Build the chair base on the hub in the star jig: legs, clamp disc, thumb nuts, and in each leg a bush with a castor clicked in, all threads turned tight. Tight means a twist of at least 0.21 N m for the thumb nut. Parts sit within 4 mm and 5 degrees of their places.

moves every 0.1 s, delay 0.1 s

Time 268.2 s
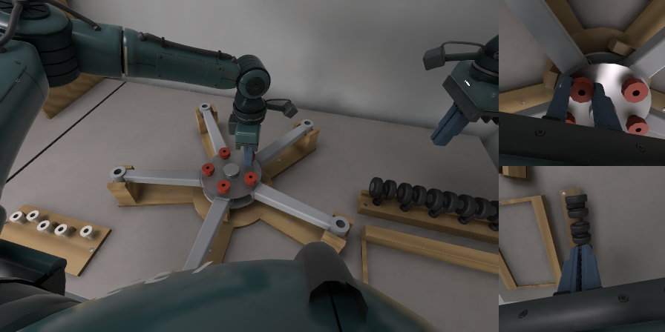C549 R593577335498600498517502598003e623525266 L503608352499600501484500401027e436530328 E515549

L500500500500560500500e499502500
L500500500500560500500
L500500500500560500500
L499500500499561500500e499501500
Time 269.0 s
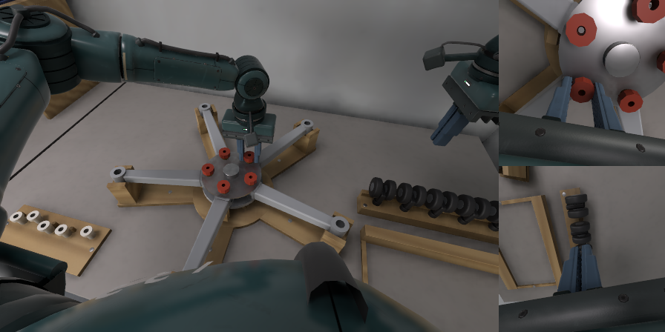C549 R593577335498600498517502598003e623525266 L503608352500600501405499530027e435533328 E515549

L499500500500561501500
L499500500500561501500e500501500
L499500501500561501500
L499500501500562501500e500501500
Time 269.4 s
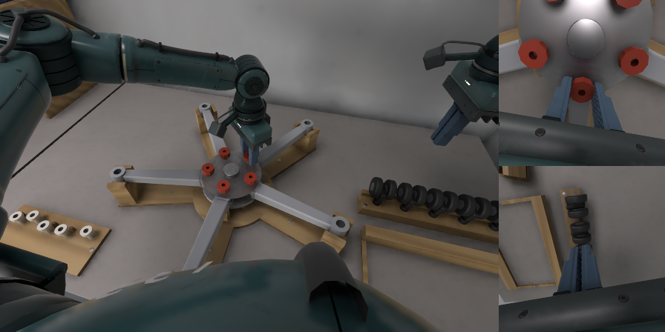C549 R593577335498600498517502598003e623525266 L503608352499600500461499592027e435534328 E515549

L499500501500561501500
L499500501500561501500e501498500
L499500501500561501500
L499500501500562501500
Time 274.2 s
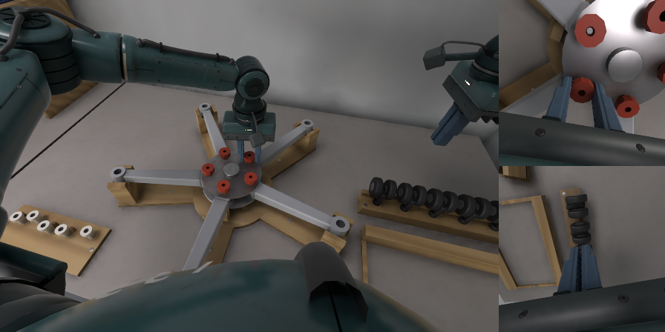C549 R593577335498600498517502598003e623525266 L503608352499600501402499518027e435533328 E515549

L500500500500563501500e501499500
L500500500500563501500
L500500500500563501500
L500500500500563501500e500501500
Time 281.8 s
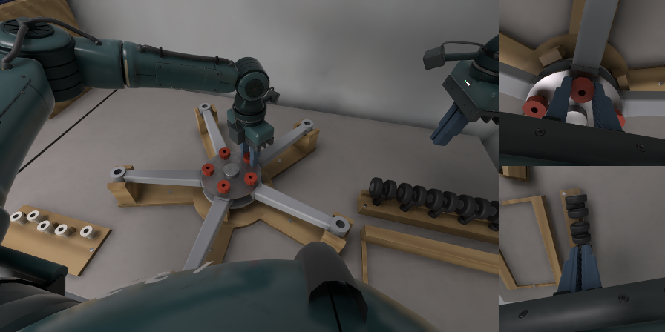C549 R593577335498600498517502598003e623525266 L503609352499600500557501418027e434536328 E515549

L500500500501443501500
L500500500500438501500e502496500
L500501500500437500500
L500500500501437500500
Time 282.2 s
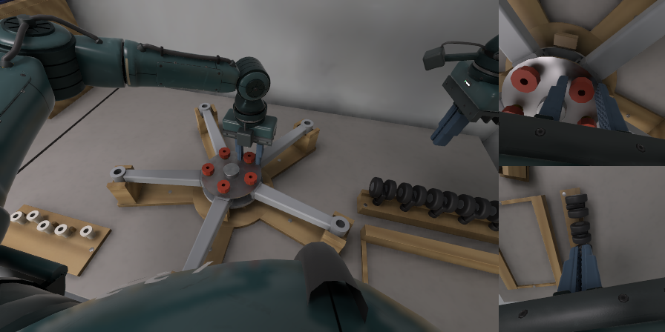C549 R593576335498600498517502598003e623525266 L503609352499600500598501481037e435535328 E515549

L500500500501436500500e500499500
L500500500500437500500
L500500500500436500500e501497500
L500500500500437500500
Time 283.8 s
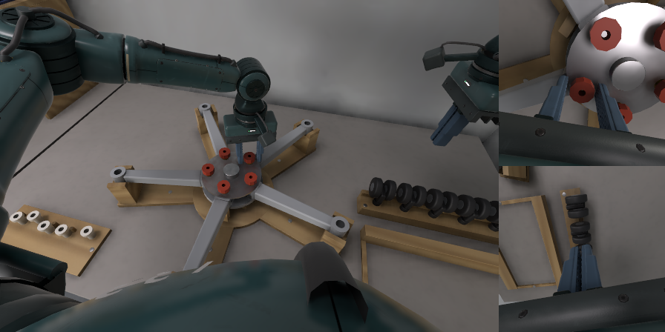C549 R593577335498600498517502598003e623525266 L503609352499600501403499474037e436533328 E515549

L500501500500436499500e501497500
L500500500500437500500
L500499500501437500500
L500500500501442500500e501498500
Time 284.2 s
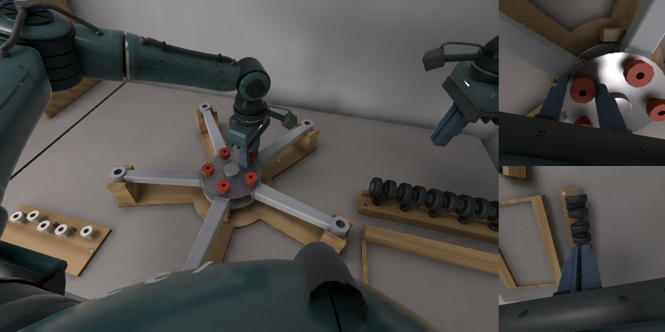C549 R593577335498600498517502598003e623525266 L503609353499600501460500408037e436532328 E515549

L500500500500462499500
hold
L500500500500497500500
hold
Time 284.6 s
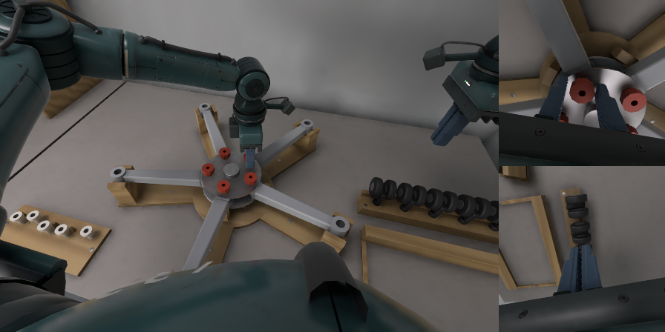C549 R593577335498600498517502598003e623525266 L503609353499600501504501400037e436531328 E515549

hold
L500500500500524500484
L500500500500547500500e499502500
L499500500500558500500
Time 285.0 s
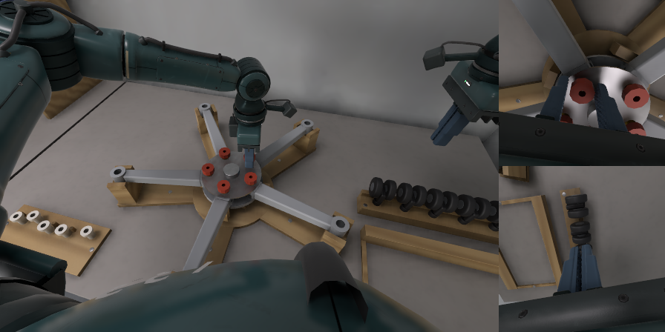C549 R593577335498600498517502598003e623525266 L503609353499600501483501401031e436532328 E515549

L500500501500558500500e499502500
L500500501500559501500
L500500501500559501500e500501500
L500500501499559500490
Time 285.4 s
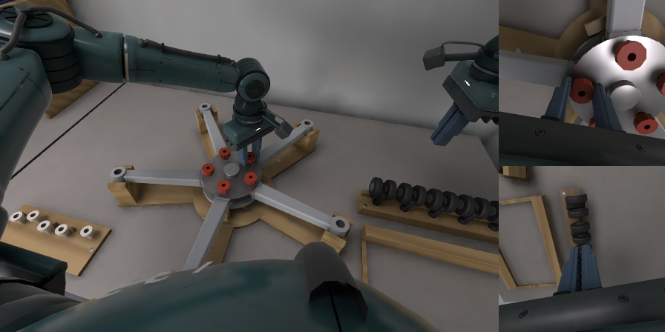C549 R593577335498600498517502598003e623525266 L503609352499600501416500445028e436533329 E515549

L500500501499559501500e501500500
L500500501500558501500
L500500501500558500500
L500500501500558500500e500500500
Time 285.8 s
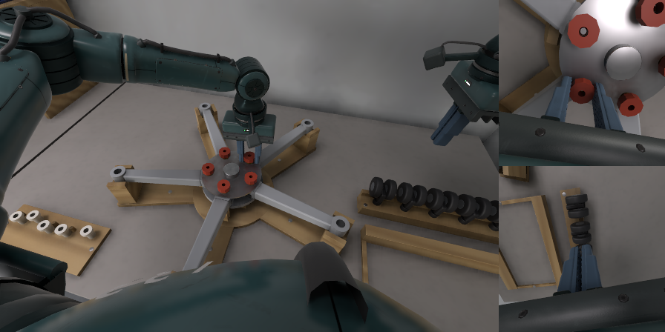C549 R593576335498600498517502598003e623525266 L503609352499600500403499526028e435533328 E515549

L501500501500559501500
L501500501500559501500
L501500501500559500500e500502500
L501500501500558500500
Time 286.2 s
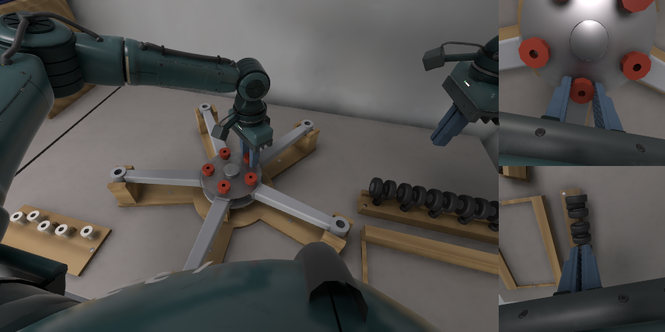C549 R593577335498600498517502598003e623525266 L503609352499600500455499589028e435534328 E515549

L501500501500558500500
L501500500500558500500e500501500
L501500500499559500500
L501500500499559500500e500501500
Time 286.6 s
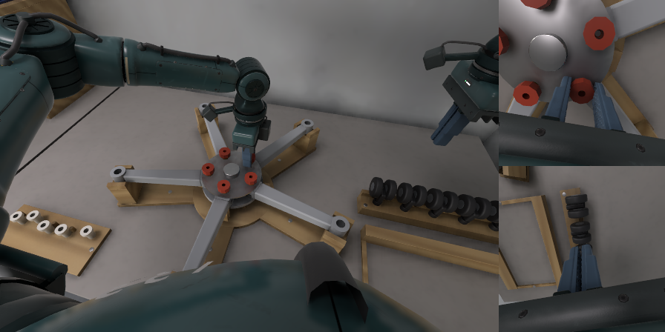C549 R593576335498600498517502598003e623525266 L503609353499600501535500594028e435535328 E515549

L501500500499558501500
L501500500499559501500e501500500
L501500500499559501500
L501500500499558501500e501500500
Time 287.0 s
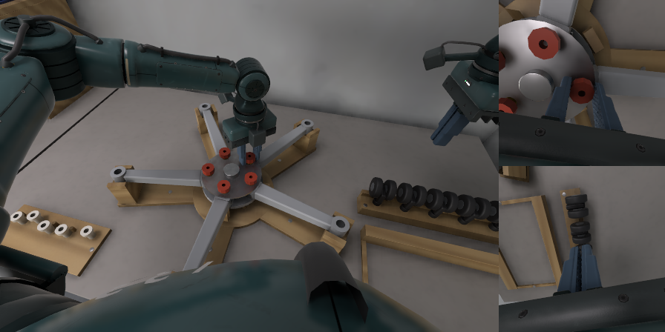C549 R593577335498600498517502598003e623525266 L503609353499600501593501537028e435535328 E515549

L500500500500559501500
L500500500500559501500e501498500
L500500500500559501500
L500500500500558501500
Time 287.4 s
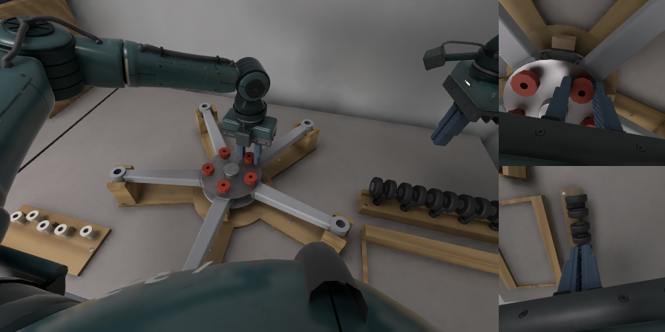C549 R593576335498600498517502598003e623525266 L503609353499600501590501456028e435535328 E515549

L500500500500551501500e500501500
L500500500500513501500
L500500500500470500510
L500500500501446500508e501497500
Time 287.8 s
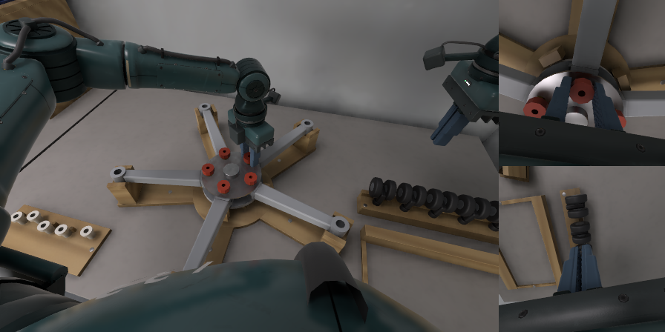C549 R593577335498600498517502598003e623525266 L503609353499600501565501424028e435536328 E515549

L500500500501442500500
L500500500500442500500
L499501500500441500500e501498500
L499500500500441500500
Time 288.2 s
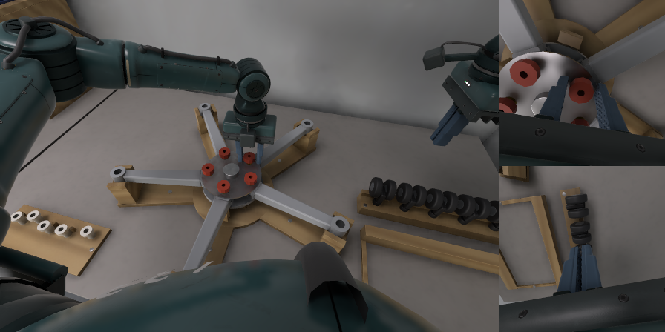C549 R593577335498600498517502598003e623525266 L503609353499600501600501495036e435536328 E515549

L500499500501441500500
L500500500501441500500e500500500
L500500500500441500500
L501500500500441500500e501498500
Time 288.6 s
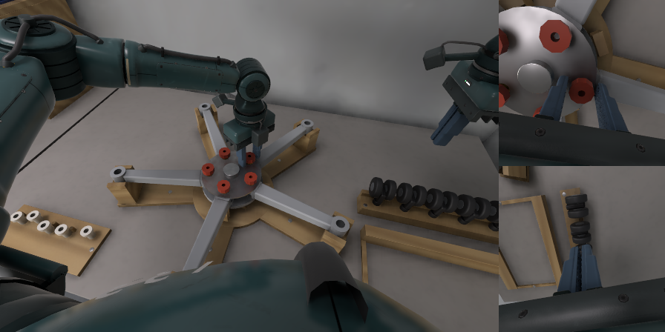C549 R593577335498600498517502598003e623525266 L503610353498600501570501571036e435535328 E515549

L501500500500441500500
L500500500501441500500e501497500
L499500500501441500500
L500500500501441499500e500497500
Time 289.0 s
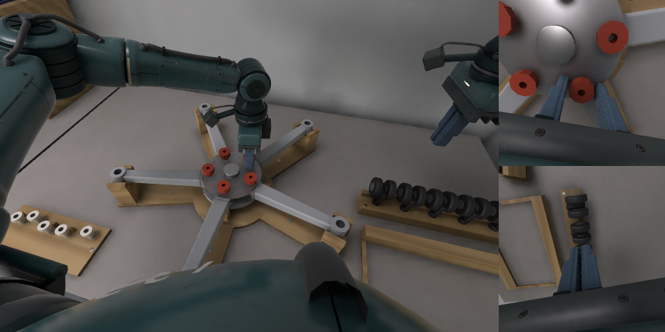C549 R593577335498600498517502598003e623525266 L503609353498600501494499600036e435535329 E515549

L500500500500441499500
L500500500500442500500
L500500500500441500500e501498500
L500500500501442500500
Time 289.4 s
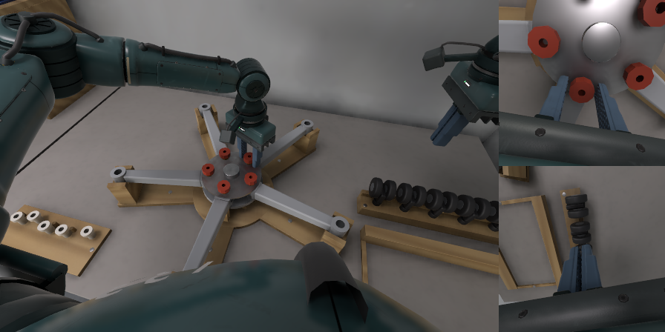C549 R593577335498600498517502598003e623525266 L503610353498600500421499562036e435535328 E515549

L500500500501442499500
L500500499500441499500e500498500
L500500500500449499484
L500500500500487500500
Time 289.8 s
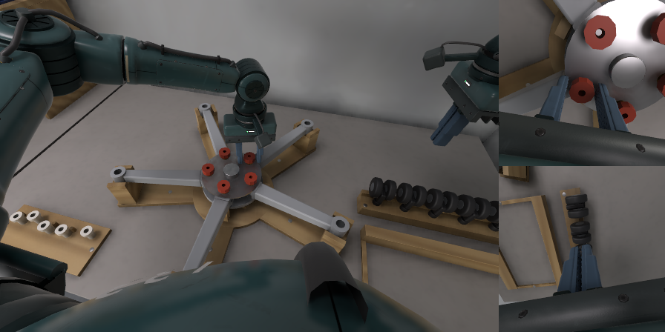C549 R593577335498600498517502598003e623525266 L503610352499600501401499484036e435534328 E515549

L500500500500529500500
L500500500500553500500e500500500
L500500500500557501500
L500500500499557501500
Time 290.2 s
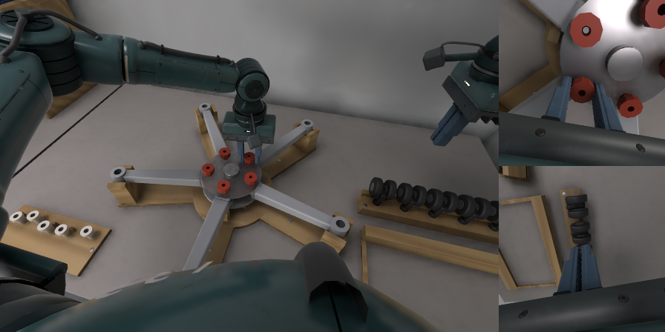C549 R593577335498600498517502598003e623525266 L503609352499600501403499522028e435534328 E515549

L500500500499557501490e500502500
L500500500500557500500
L500500500500557500500e500500500
L500500500500558500500
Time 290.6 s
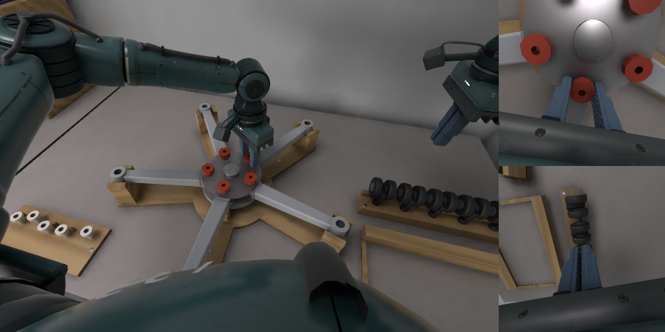C549 R593577335498600498517502598003e623525266 L503610352499600501449499586028e435535328 E515549

L500500500500557501500
L500500500500558501500e501499500
L500500500500556501500
L500500500500546500500
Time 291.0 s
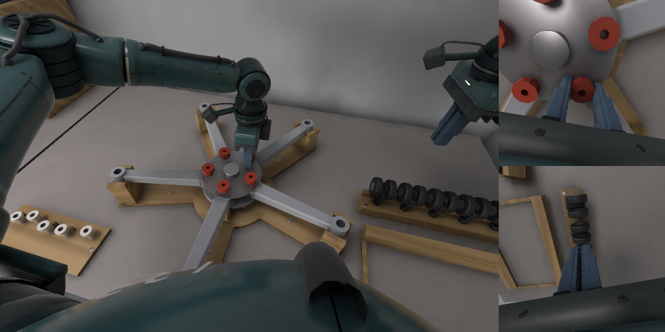C549 R593576335498600498517502598003e623525266 L503609352498600501528500596027e435535328 E515549

L500500500499536500500
L500500500499531500500
L500500501499530500500e501497500
L500500501499529500500
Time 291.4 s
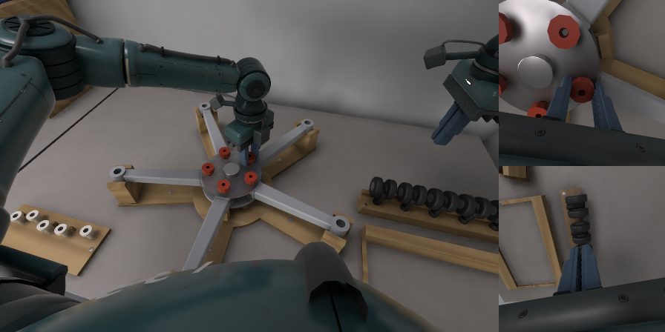C549 R593576335498600498517502598003e623525266 L503609352499600501573500569027e435535328 E515549

L500500501499529500500
L500500501499529501500
L500500501499529501500
L500500501499529501500
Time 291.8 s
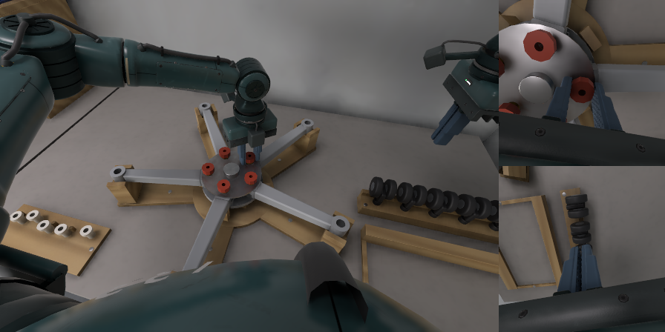C549 R593576335498600498517502598003e623525266 L503609352499600501594501534027e435535328 E515549

L500500501500529501500
L500500501500529501500e501497500
L500500501500529501500
L500500501500529501500
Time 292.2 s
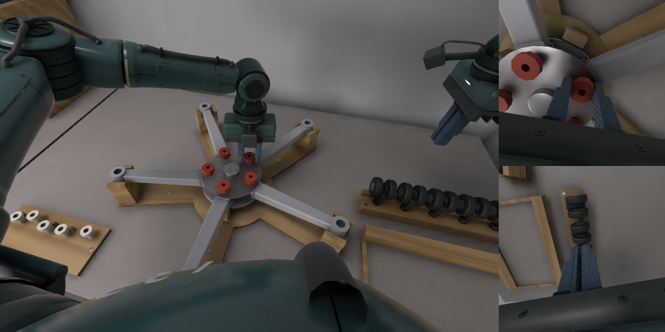C549 R593576335498600498517502598003e623525266 L503610352499600501600501493027e435536328 E515549

L500500501500529501500
L500500501500530501500
L500500500500490500500e500500500
hold
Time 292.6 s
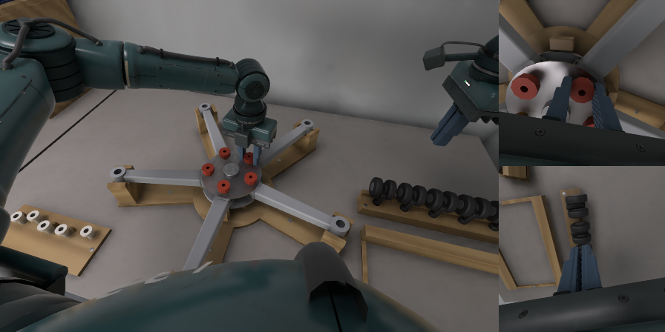C549 R593577335498600498517502598003e623525266 L503610352499600501590502457027e434536328 E515549

hold
hold
hold
L500500500500506500500
L500500500500512500500
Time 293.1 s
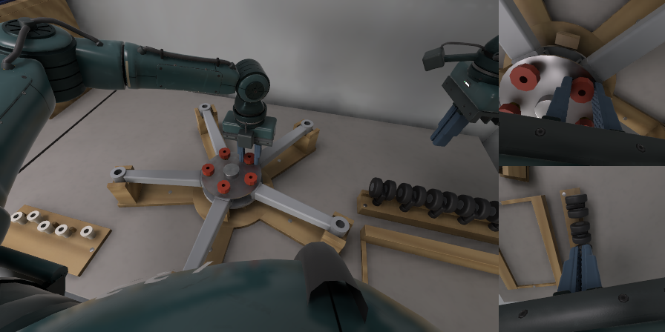C549 R593577335498600498517502598003e623525266 L503610352499600501597501476027e434536328 E515549

L500500500500510500500
L500500500500505500500
hold
hold
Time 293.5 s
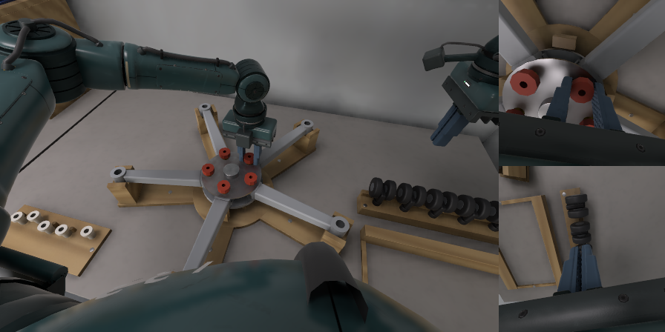C549 R593577335498600498517502598003e623525266 L503610352499600501594501466027e434536328 E515549

L500500500500502500510
hold
hold
hold
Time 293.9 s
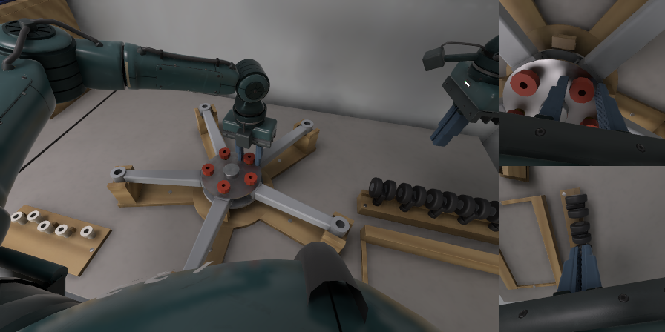C549 R593577335498600498517502598003e623525266 L503610352499600501594501465037e434536328 E515549

L500494500
L499482500
L489475496500495500500
L470477488500486500500e468486491
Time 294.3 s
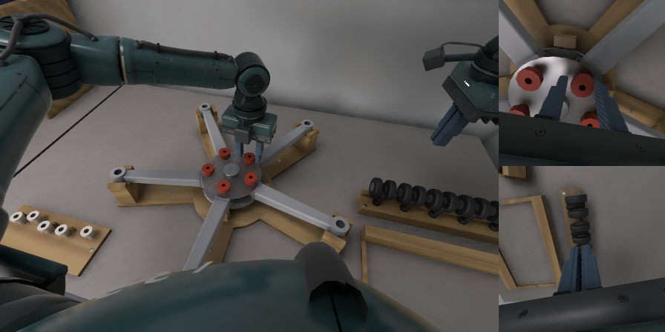C549 R593577335498600498517502598003e623525266 L502605352499600501594501465037e434535328 E515549

L454486482499480499500e452488484
L445493479499477499500
L442498477499475500500
L442500477500474501500
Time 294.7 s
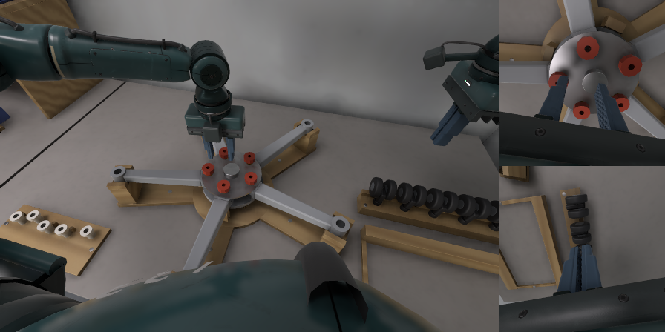C549 R593577335498600498517502598003e623525266 L484599345500600501600500493037e416530322 E515549

L442501477500474500500
L442500477499475500500
L441500477499475500500
L442500478499475501500
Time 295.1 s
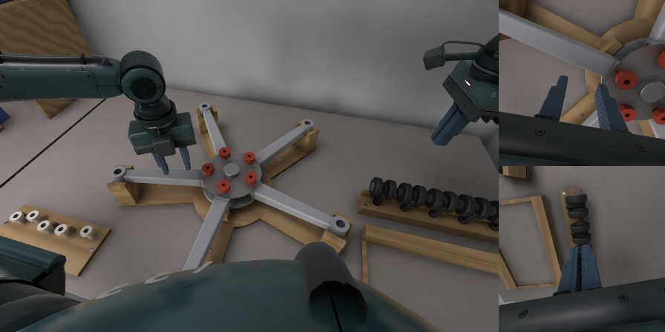C549 R593577335498600498517502598003e623525266 L459600335500600501596500530037e394532307 E515549

L443501478499475501500
L443500478500475500500
L443500478500475500500
L443500478500476500500
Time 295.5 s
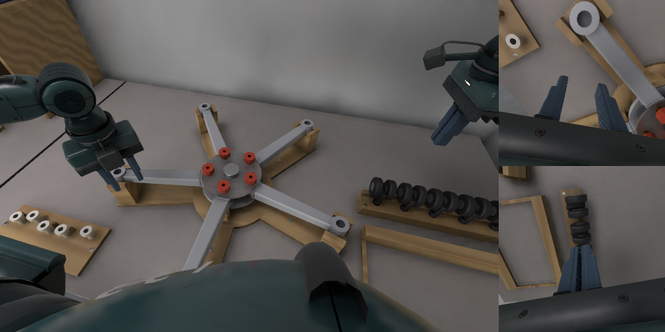C549 R593577335498600498517502598003e623525266 L435600326500600501579499562037e378537283 E515549

L445502474499476501500e487516434
L450505466499476501500e493519431
L464516469500481500500
L480533481500490500500
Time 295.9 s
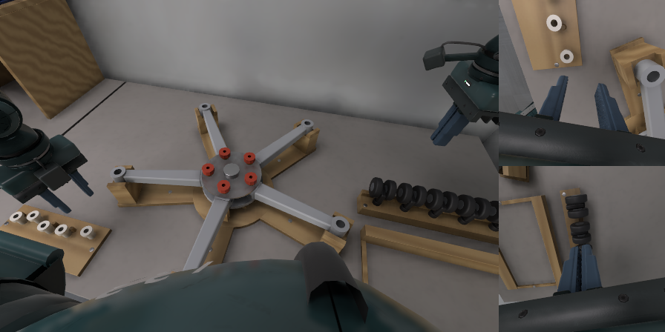C549 R593577335498600498517502598003e623525266 L414601314500600500553500585037e372543255 E515549

L493540493499496501500
L498535498499499501500
L500521500
hold
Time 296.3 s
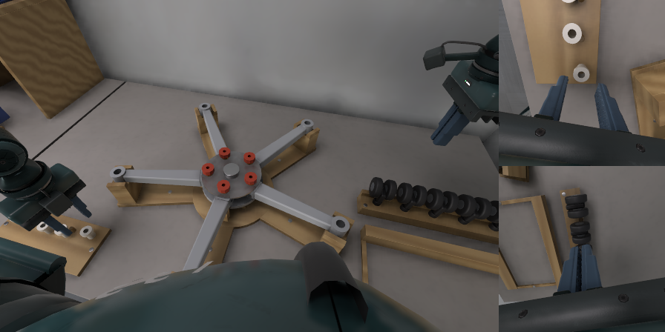C549 R593577335498600498517502598003e623525266 L411616310499600500548501588037e372543248 E515549

L500502500
hold
hold
L499507500
L499515500500499500500e500501504
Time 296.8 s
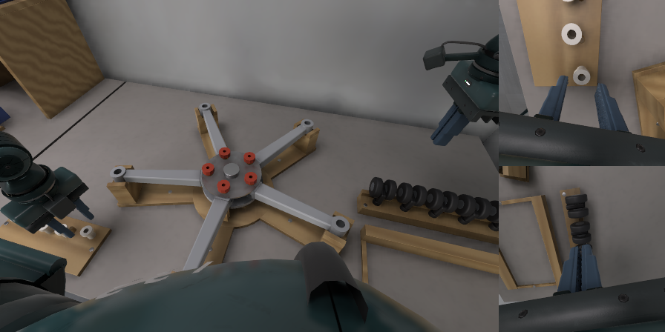C549 R593577335498600498517502598003e623525266 L411617311499600500548500588037e372543249 E515549

L499519500e500503505
L500517500
L500510499
L500504500
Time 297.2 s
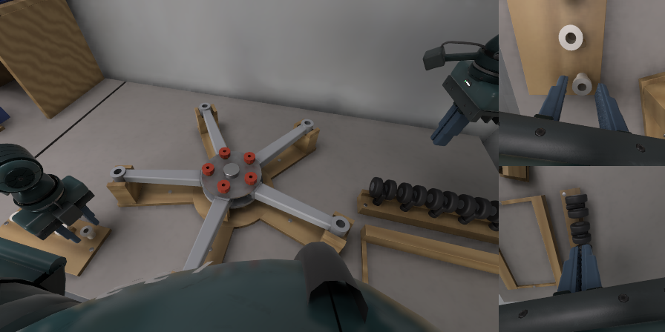C549 R593577335498600498517502598003e623525266 L411624311499600500548501588037e372543251 E515549

hold
hold
L500500500500500500476
hold
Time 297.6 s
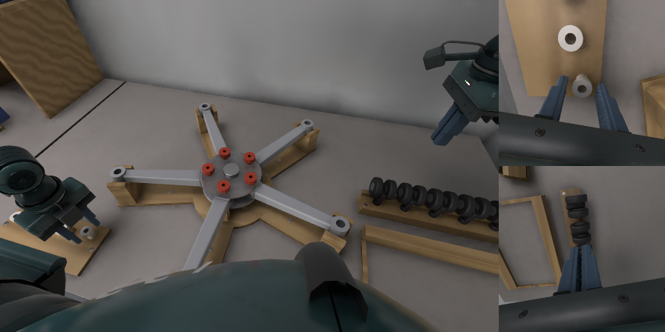C549 R593577335498600498517502598003e623525266 L410625311499600500548501588037e372543252 E515549

hold
hold
hold
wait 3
L500486500
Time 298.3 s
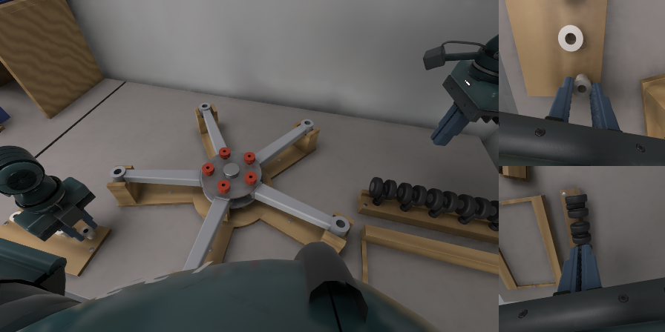C549 R593577335498600498517502598003e623525266 L410625311499600500548501588023e372543252 E515549

L501471500
L503454502
L508446504e501505497
L521449510500501500500
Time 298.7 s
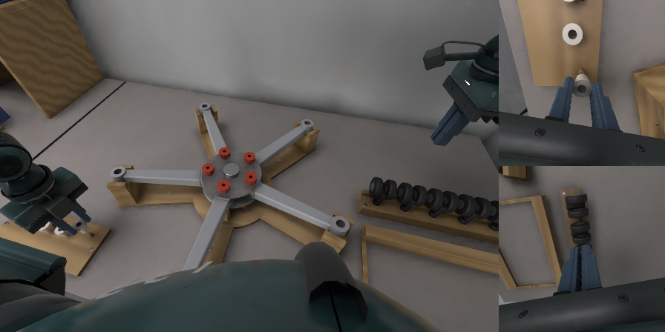C549 R593577335498600498517502598003e623525266 L411614311499600500548500588023e372543249 E515549

L535459517500502500500
L548475523499503500500
L555489525499503500500
L559498524500503499500
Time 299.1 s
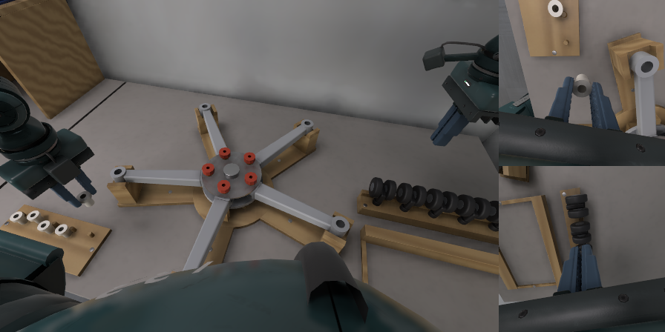C549 R593577335498600498517502598003e623525266 L424597317499600500550500587023e372541262 E515549

L559500520500503499500
L561500514500503499500
L563500508500504500500e538484561
L563500501501504500500e543483555
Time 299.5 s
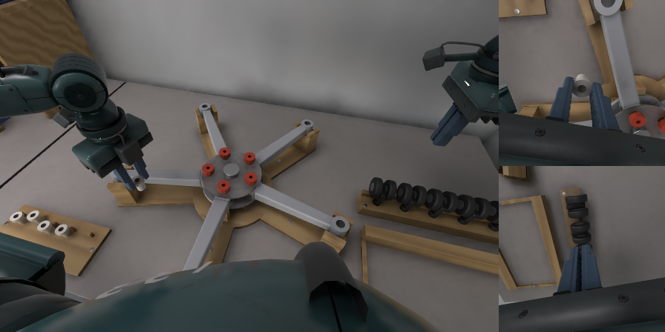C549 R593577335498600498517502598003e623525266 L448596326499600500553501584023e382534291 E515549

L562500495501503499500
L563500490500503499500
L563500487500503499500
L562500485500504500500
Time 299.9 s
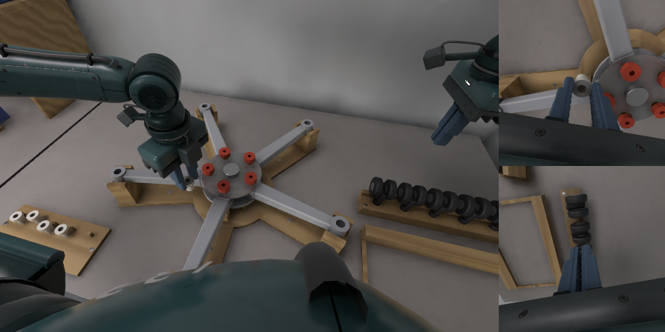C549 R593576335498600498517502598003e623525266 L475596324499600501558500582023e402529313 E515549

L561500484500504499500e561494529
L562500485500504499500
L561500486500503499500
L562500485500503500500
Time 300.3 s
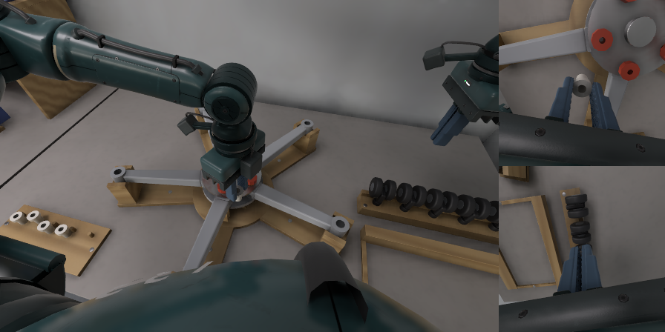C549 R593577335498600498517502598003e623525266 L500596318499600501562500579023e427527326 E515549

L561500485500503500500e564500506
L562500485500504499500e564500500
L562500486501504499500e562502495
L558500486501503499500e557504491
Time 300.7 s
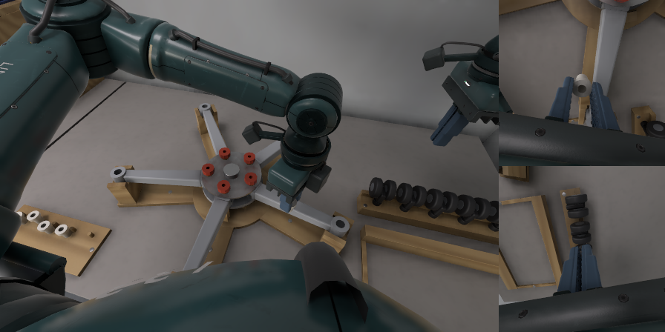C549 R593577335498600498517502598003e623525266 L526596312499600500565500576023e454527329 E515549

L552501488500503499500e551504488
L536507492e533508491
L519512496e517508495
L505510500e507505498
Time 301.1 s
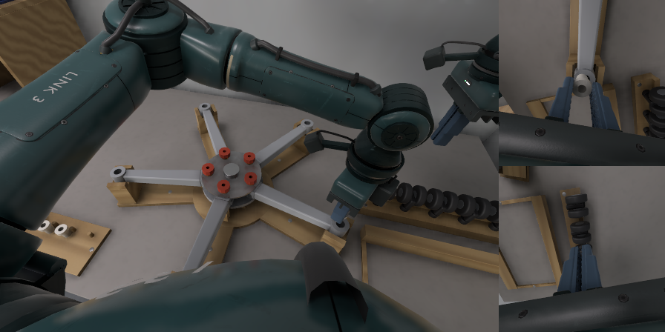C549 R593577335498600498517502598003e623525266 L547597307499600500568500573023e475529325 E515549

Le501503500
hold
hold
L500500500
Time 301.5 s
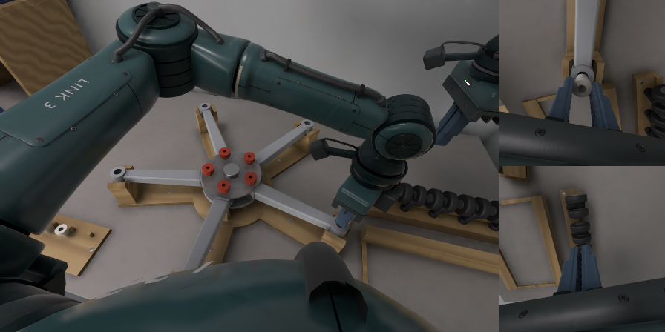C549 R593577335498600498517502598003e623525266 L548600307500600500568500573023e477531325 E515549

L500500500
hold
L499501501
L499502501
L500503501
L500504500
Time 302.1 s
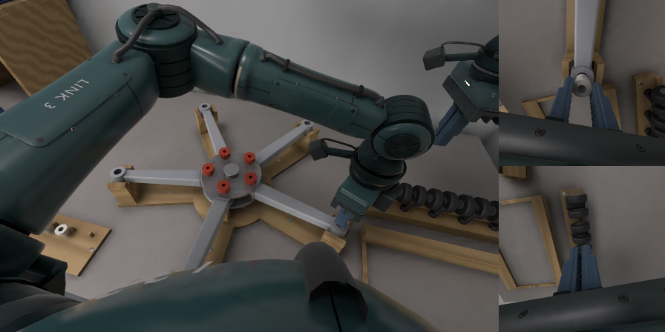C549 R593577335498600498517502598003e623525266 L548600307500600501568500573023e476531325 E515549

L500506500
L500506500
hold
hold
